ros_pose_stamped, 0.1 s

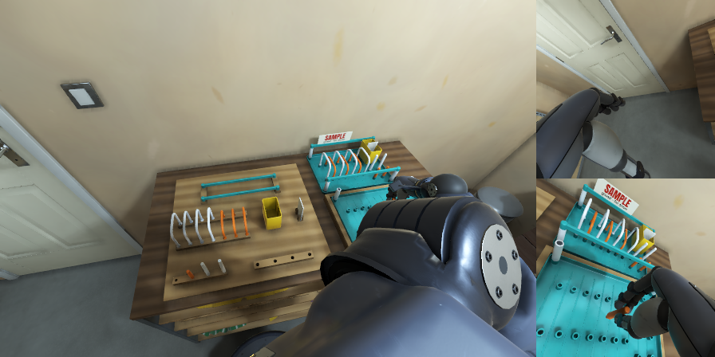R 155 -647 158, 0 1 -100, 67 -74 0, 4, tips 15 36 125, 24 54 126, 6 55 125, -10 39 63, -21 39 57. L 392 317 430, 0 0 -100, -100 0 0, 96, tips 15 12 123, 21 -106 124, 4 -106 125, -13 -107 122, -28 -104 102. Base. Head -41 49. Camera 109 -52 759, 50 -44 -75, -66 -75 0
right_pose: {position: {x: 0.1552, y: -0.6467, z: 0.1581}, orientation: {x: -0.933, y: -0.361, z: -0.004, w: 0.004}}
right_gripper: {position: 0.0036}
right_thumb: {thumb_x: 0.0150, thumb_y: 0.0361, thumb_z: 0.1246}
right_index: {index_x: 0.0240, index_y: 0.0541, index_z: 0.1257}
right_middle: {middle_x: 0.0064, middle_y: 0.0553, middle_z: 0.1249}
right_ring: {ring_x: -0.0099, ring_y: 0.0387, ring_z: 0.0631}
right_little: {little_x: -0.0211, little_y: 0.0393, little_z: 0.0569}
left_pose: {position: {x: 0.3922, y: 0.3173, z: 0.4297}, orientation: {x: 0.707, y: -0.707, z: 0.000, w: 0.000}}
left_gripper: {position: 0.0960}
left_thumb: {thumb_x: 0.0150, thumb_y: 0.0120, thumb_z: 0.1231}
left_index: {index_x: 0.0211, index_y: -0.1057, index_z: 0.1242}
left_middle: {middle_x: 0.0040, middle_y: -0.1062, middle_z: 0.1253}
left_ring: {ring_x: -0.0126, ring_y: -0.1069, ring_z: 0.1216}
left_little: {little_x: -0.0282, little_y: -0.1044, little_z: 0.1022}
base: {forward: 0.0000, left: 0.0000, turn_left: 0.000}
head: {pan: -0.722, tilt: 0.850}

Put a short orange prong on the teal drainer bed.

right_pose: {position: {x: 0.1047, y: -0.6945, z: 0.1568}, orientation: {x: -0.949, y: -0.314, z: -0.002, w: 0.002}}
right_gripper: {position: 0.0000}
right_thumb: {thumb_x: 0.0154, thumb_y: 0.0389, thumb_z: 0.1239}
right_index: {index_x: 0.0237, index_y: 0.0526, index_z: 0.1250}
right_middle: {middle_x: 0.0063, middle_y: 0.0541, middle_z: 0.1244}
right_ring: {ring_x: -0.0101, ring_y: 0.0390, ring_z: 0.0630}
right_little: {little_x: -0.0215, little_y: 0.0393, little_z: 0.0578}
left_pose: {position: {x: 0.3922, y: 0.3174, z: 0.4295}, orientation: {x: 0.707, y: -0.707, z: 0.000, w: 0.000}}
base: {forward: 0.0000, left: -0.0001, turn_left: 0.000}
